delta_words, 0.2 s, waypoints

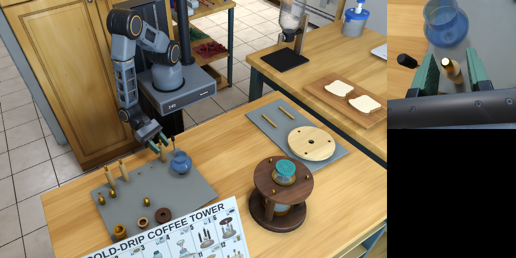R -184 875 827, 64 50 -58, -67 0 -74, 41. Base. Camera 1837, -5 69 72, 100 7 0

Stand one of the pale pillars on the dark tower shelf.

R down 2 tipaway 0 close 40 B500500500
